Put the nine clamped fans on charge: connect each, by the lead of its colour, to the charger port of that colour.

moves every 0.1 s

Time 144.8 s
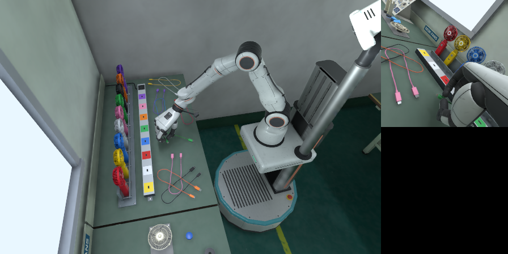C550 R464770445485597483427477436000t524553655i526579657m509562598r486558588l469557579e563641461

R492498494505484505500
R492498494505484505500
R492498494505484505500
R492499494505484506500
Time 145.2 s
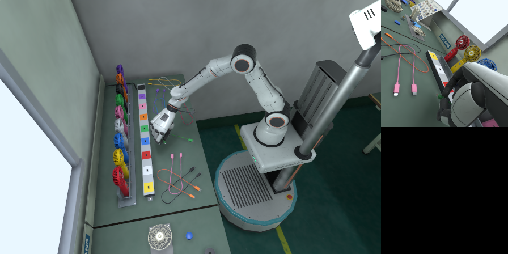C550 R459769442480597487450478416000t524553655i526579657m509562598r486558588l469557579e558644461

R492499493505484506500
R492499494505484505500
R492500494505484505500
R492501494504484505500
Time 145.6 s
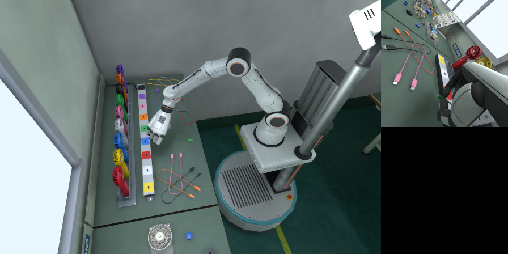C550 R455769440475596489471482406000t524553655i526579657m509562598r486558588l469557579e553648460

R492501494505484505500
R492501494505484506500
R493502493505484506500
R493504494505484505500
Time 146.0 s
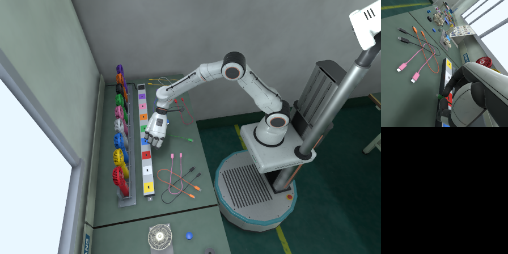C550 R451770436469594489500489401000t524553655i526579657m509562598r486558588l469557579e548653459

R492506494505486504500
R492508494504489504500
R494511495502493503500
R496512497
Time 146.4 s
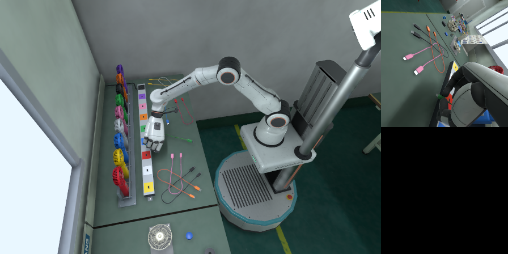C550 R447774434466593489518495402000t524553655i526579657m509562598r486558588l469557579e543658458

R498508499
R500502500500500501500
R501499500
R501499500500500500500
